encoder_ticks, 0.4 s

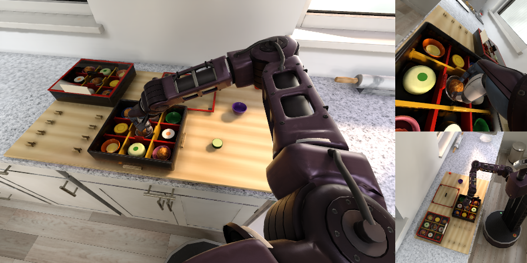R joints 94 42 -110 107 57 -46 53, 528 -81 963, 0 -1 -100, 88 48 0, 16, tips 13 20 105, 13 58 105, 6 38 54, -8 36 48, -18 35 44. Torso joints 705. Base. Camera 116 -42 1420, 53 -32 -79, -52 -85 0
3117,2525,792,3270,2695,1527,2653,16,13,20,105,13,58,105,6,38,54,-8,36,48,-18,35,44,705,0,0,2048

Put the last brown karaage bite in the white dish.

3119,2526,792,3270,2698,1527,2651,21,13,17,105,13,61,105,6,38,54,-8,36,48,-18,35,44,705,0,0,2048
